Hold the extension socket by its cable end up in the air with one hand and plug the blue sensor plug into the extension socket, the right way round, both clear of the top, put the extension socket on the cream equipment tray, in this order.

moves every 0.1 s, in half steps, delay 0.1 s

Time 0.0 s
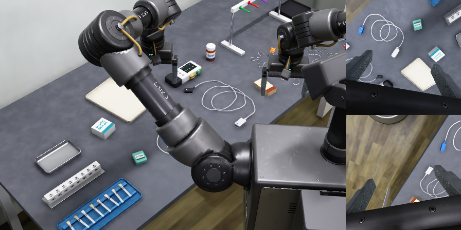C544 R576748527500600500401500510110e622651484 L479740535500600500400500510110e456659477

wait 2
L495498497500502500500
L489496494502506500500
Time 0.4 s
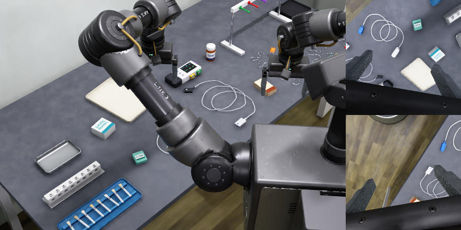C544 R576748527500600500401500510110e622651484 L479740535500600500400500510110e456659477

L482496492503510497500
L475496489505514497500
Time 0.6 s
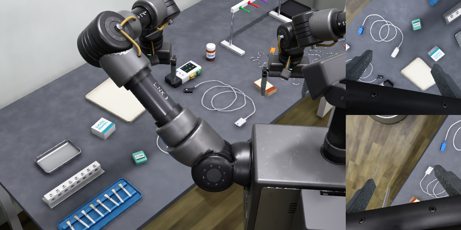C544 R576748527500600500401500510110e622651484 L477739535500600501401500512110e456659476

L468494486505518497500e480500465
L461494482507524496500e476500458
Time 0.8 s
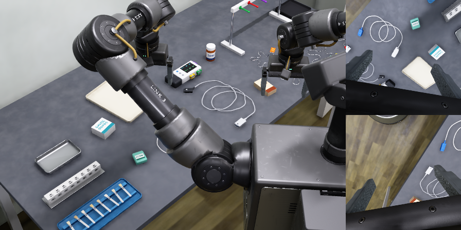C544 R575748527500600500400500510110e622651484 L475739534502600503402501517110e453660474

L458496478507528496500e471506451
L456500475509532496500e463514445
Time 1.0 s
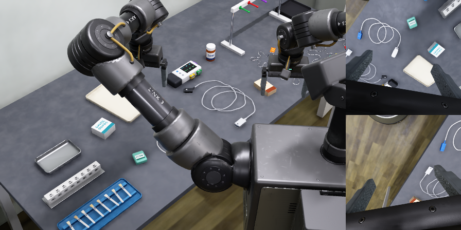C544 R575748527500600500400500510110e622651484 L471739532504600505403502526110e451660470

L455504471511536494500e462518441
L456508469513542493500e457524436
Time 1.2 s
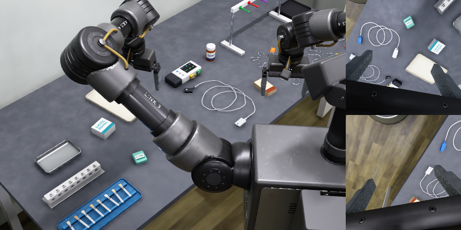C544 R576748527500600500400500510110e622652484 L466739529506599508407503537110e448662464

L460514468515546493500e455534436
L464520469517550492500e455542436
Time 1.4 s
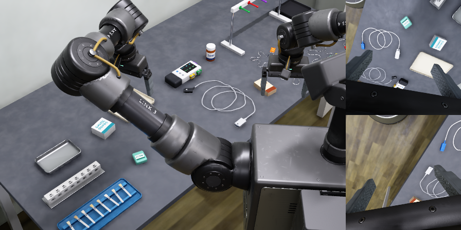C544 R575748527500600500400500510110e622651484 L462740526510599511414503551110e443664458

R502500500 L471528470519554492500e456550438
L479538472521558491500e455560442
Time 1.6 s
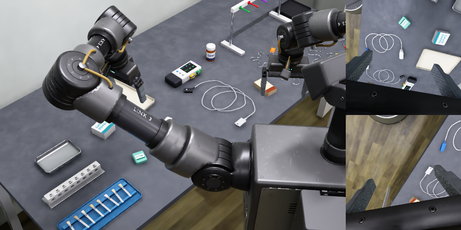C544 R575748527500600500400500510110e622652484 L458742523516598515424502565110e439668452

L489546478525560492500e454570451
L499558486527564492500e455582461
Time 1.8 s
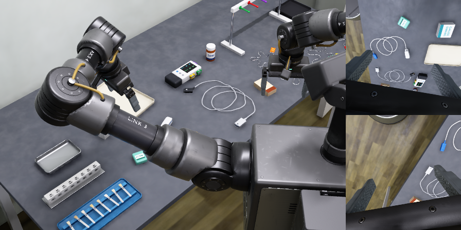C544 R576748527500600500400500510110e622651484 L456746520522596519439499579110e434674446

L509572496529564492500e458594476
L524588509531564491500e460612494
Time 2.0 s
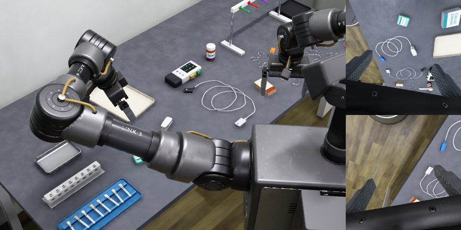C544 R576748527500600500400500510110e622651484 L456752519530593523458491590110e429682441

L542600524533564493500e464626514
L564608539536566496500e474634539
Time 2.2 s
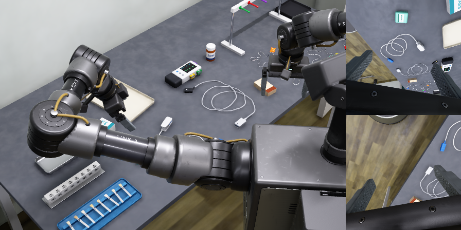C544 R576748527500600500400500510110e622651484 L459761520538589525478482596110e425693440

L589610550536568498500e486636565
L611606557535570502500
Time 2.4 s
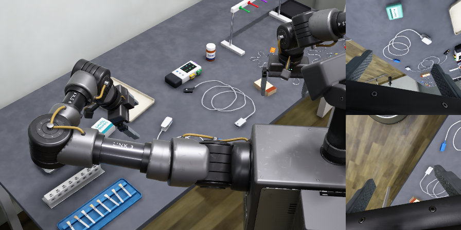C544 R575748527500600500400500510110e622651484 L466772525545585527500470595110e422706443

L626594560536572506500e516608601
L638582558539574510500e530590608
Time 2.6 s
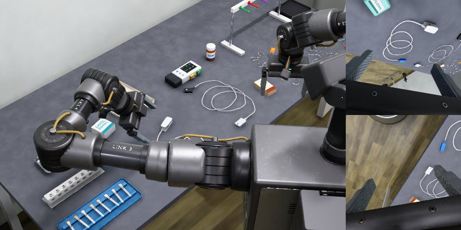C544 R575748527500600500400500510110e622651484 L477783531551582525523459588110e422719452

L643562556542576513500e542564618
L646550550541576518500e554546625
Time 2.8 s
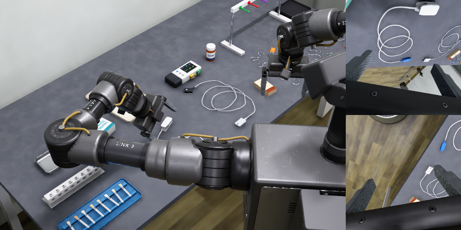C544 R576748527500600500401500510110e622651484 L491790536554581522546449573110e425729463

L641536545544576521500e562528622
L633526538544576523500e569512618
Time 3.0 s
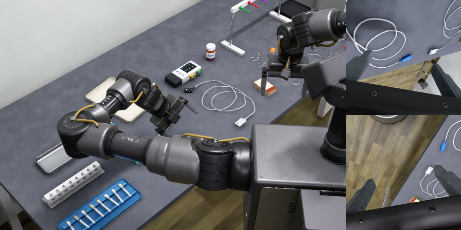C544 R575748527501600500400500510110e622651484 L506795541555581519566444550110e430734475

L620518533543574527500e571492609
L605510528541570530500e573480601
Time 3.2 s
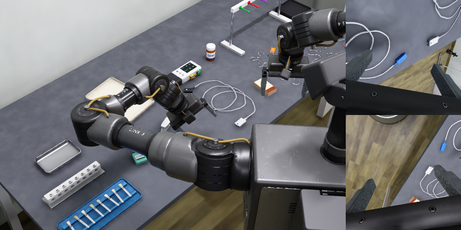C544 R576748527500600500400500510110e622651484 L519798545553583517580444522110e437736487

L591504525541566530500e576466592
L577500524539562530500e573462578
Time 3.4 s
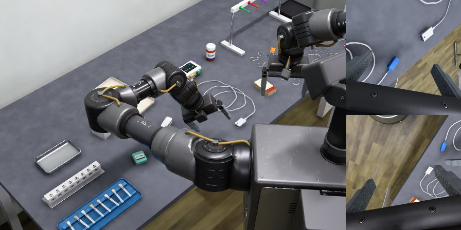C544 R576748527500600500400500510110e622651484 L529799548548586517588452494110e445734498

L562498523537558529500e570452568
L550496522533552530500e568454559
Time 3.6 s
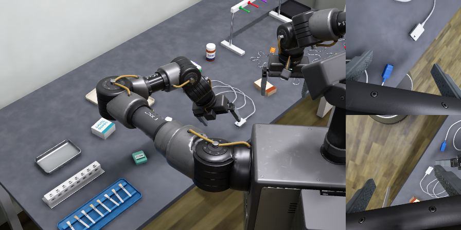C544 R576748527500600500400500510110e622651484 L536799550543588520588464469110e452730506

L539494520528546527500e559458546
L531492518526540525500e553462535
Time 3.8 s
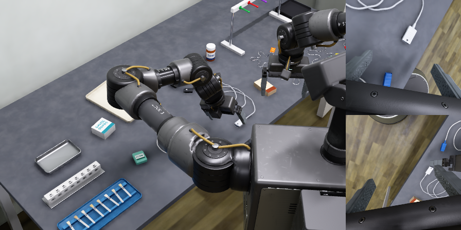C544 R576748527500600500400500510110e622652484 L541798553537590522584477451110e458725512

L521494514521532522500e543462527
L515494513516524517500e535466521
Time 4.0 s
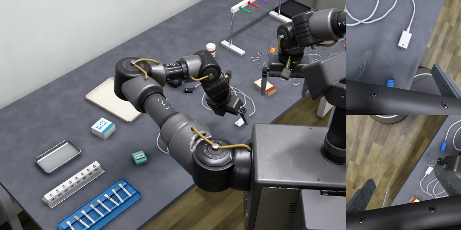C544 R576748527500600500400500510110e622651484 L544798554533591525578489438110e464721516

L510494510511518512500
L506496507508512508500
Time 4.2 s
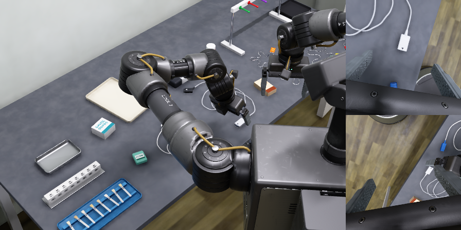C544 R576748527500600500400500510110e622652484 L545797556530591527573496432110e468718518

hold
hold
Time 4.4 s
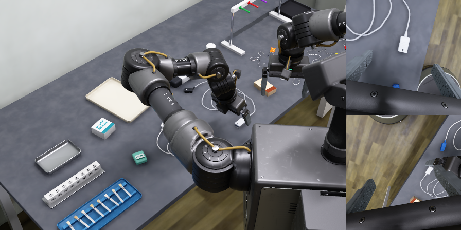C544 R576748527500600500400500510110e622651484 L546797556529591528571500429110e469716519

hold
L505518505500498500460
L510536510500498500460
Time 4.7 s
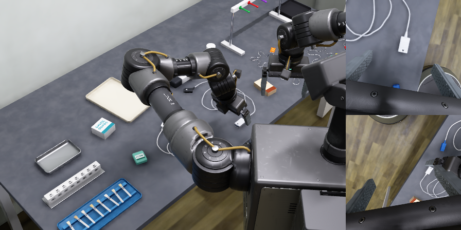C544 R576748527500600500400500510110e622651484 L546797556529591529571500429110e470716519

L515548513500500500460
L516548515500500500460
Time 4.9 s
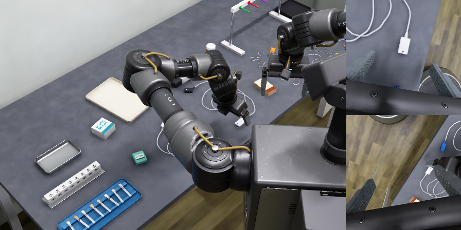C544 R576748527500600500400500510110e622651484 L547800557528591529571500430094e471719520

L516548515500500500467
L513542513
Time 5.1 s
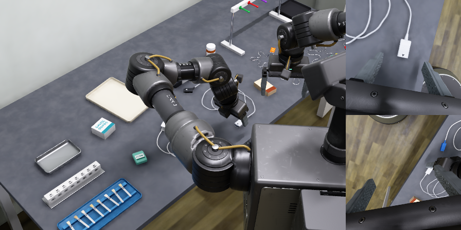C544 R576748527500600500400500510110e622651484 L548805559529592528571500429066e473722521

L510534510
L510528508
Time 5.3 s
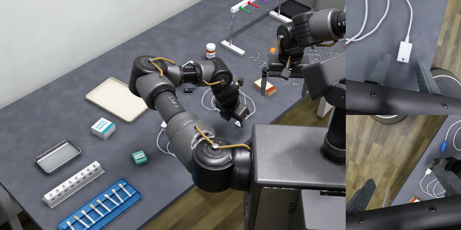C544 R576748527500600500400500510110e622651484 L550809560528592528571500430047e475725522

L506522507
L505516505
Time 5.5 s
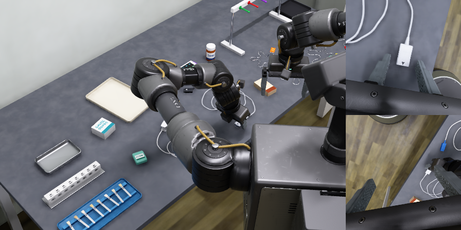C544 R576748527500600500400500510110e622651484 L550812561528592529571500430047e476727523

L505510503
hold
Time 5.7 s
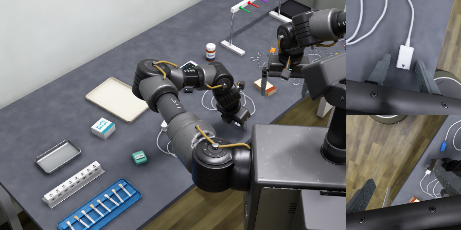C544 R576748527500600500400500510110e622651484 L551814562528591529571500430047e477728523

hold
L498498498500500500460
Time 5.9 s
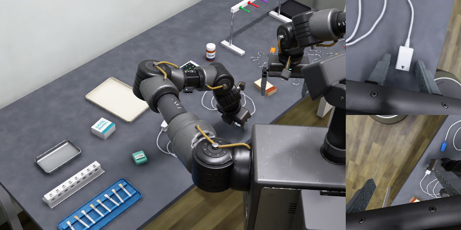C544 R576748527500600500400500510110e622651484 L551815562529591529571500430047e477729523

L498498498500500500460
L500500500500500500460
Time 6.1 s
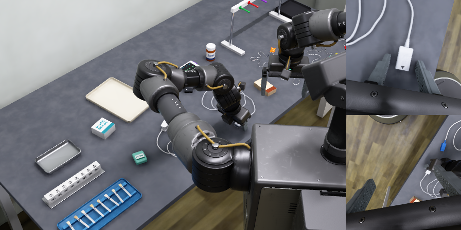C544 R576748527500600500400500510110e622651484 L551815562528591529571500430046e477729523

L502500500500500500468
hold
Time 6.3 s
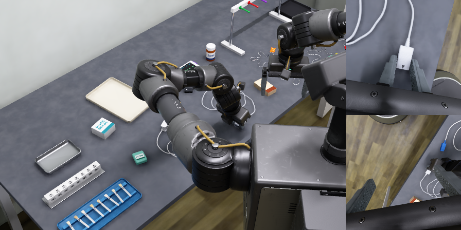C544 R576748527500600500400500510110e622651484 L551815562529591529571500430024e477729523

hold
hold
hold
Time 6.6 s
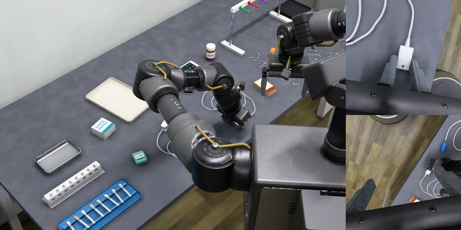C544 R576748527500600500400500510110e622651484 L551815562529591529571500430024e477729523

R494516510507510513460 L500470500e496474501
R490532521514520526460 L500440500e496454501
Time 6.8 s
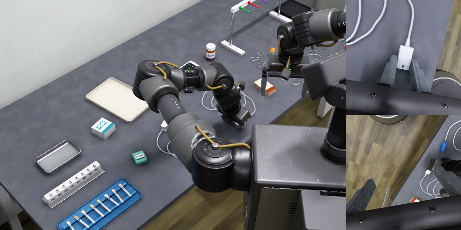C544 R575748527500600501401500510110e622651484 L551815562529591529571500430024e477729523

R486546532519528539460 L502410500497502497500e489440498
R483550536521532547460 L501400496490506494500e486438493
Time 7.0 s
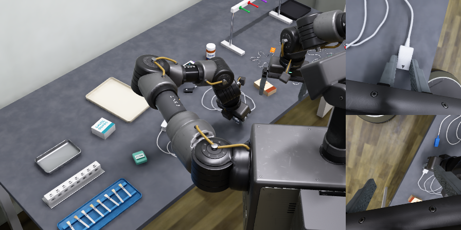C544 R574752530490599507402489518100e626652487 L551807562529591529571500430024e477724523

R478548538520534553460 L498388492481514490500
R477542536518534555460 L493392485474520483500
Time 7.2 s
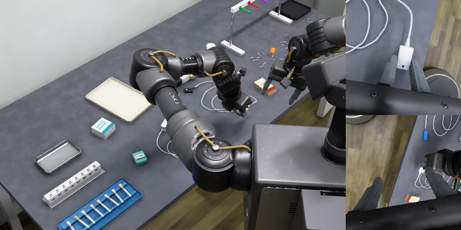C544 R572758534475596516408471527072e634656492 L551797561532592525569495428024e475718522

R475538534516534556474 L485404477467526479500
R474536532513532559500e588596563 L477420470464530475500
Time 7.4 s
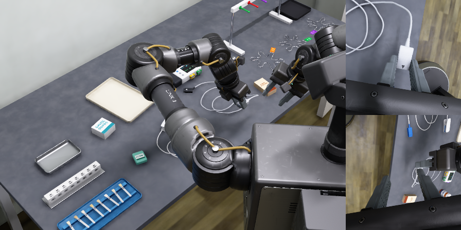C544 R570762537460588525419453535043e642661498 L550786559539591513563484424024e472713521

R472530531511528559500e589614562 L475446469464530475500
R472526531507526562500e586628557 L476466473466526475500
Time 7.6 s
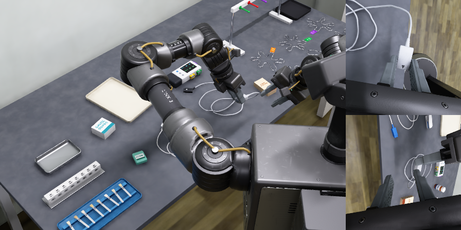C544 R567765540447578533434437540038e649669503 L548779556547588498553470421024e469710518

R472518529505524560500e571628546 L481488478473522479500
R473516526505520558500e559630536 L486498485480516484500
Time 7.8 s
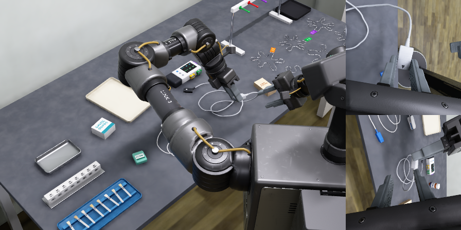C544 R564767544435565540452424544038e658681509 L546776554553583484543457421024e467710517

R474514522504514544500e539614526 L492502490
R476516520503510530500e518590518 L497502497495504497500
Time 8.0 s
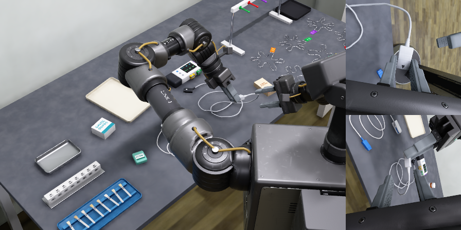C544 R561769546427551545469416546038e664693513 L544776552556580477537451421024e467710517

R482508512501504516500e502550510 L500500498
R493504504502502508500
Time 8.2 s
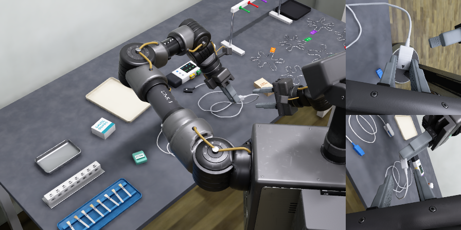C544 R559771548424545547478414546038e666703515 L544777552556579475536450421024e467711518

hold
hold
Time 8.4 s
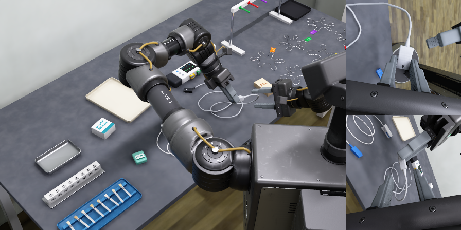C544 R559771548424543548479413546038e666705515 L544777552556579475536450421024e468711518

hold
R483508508
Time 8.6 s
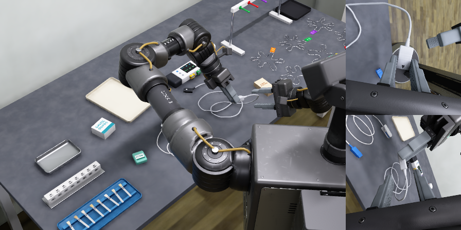C544 R559771548423543548480413546038e666705515 L544777552556579475536450421024e468711518

R465516518500500502500
R456522522
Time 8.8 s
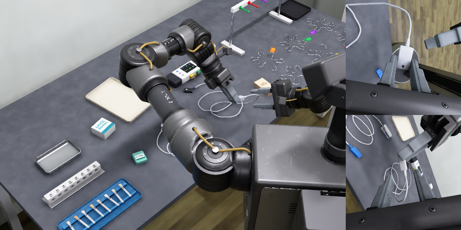C544 R557772549423543548480413546038e665706516 L544777552556579476536450421024e468711518

R460520523
R467516519
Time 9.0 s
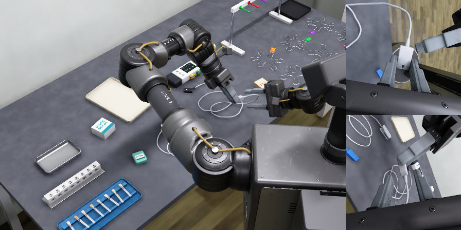C544 R552774551423542548480413546038e661709517 L544777552556579476536450421024e468711518

R475514516
R482510512
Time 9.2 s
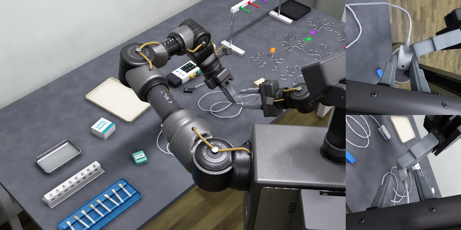C544 R549776553423542548480413546038e657711518 L544777552556579476536450421024e468711518

R486508509
R491504504
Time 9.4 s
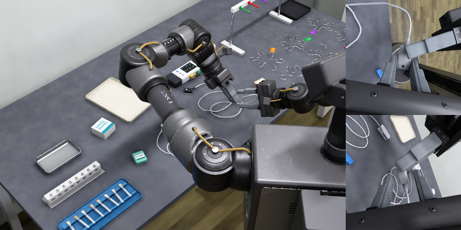C544 R547776555423542548480413545038e655712518 L544777552556579476536450421024e468711518

hold
hold
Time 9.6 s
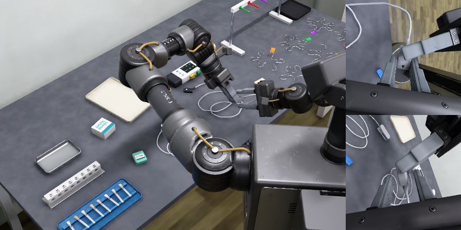C544 R546777555423542548480413546038e654713518 L544777552556579476536450421024e468711518

R502500500498500500462
hold
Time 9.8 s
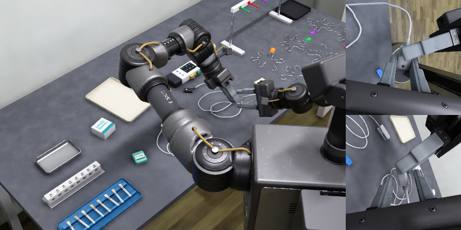C544 R546777555423542548480413546038e654713518 L544777552556579476536450421024e468711518

hold
hold
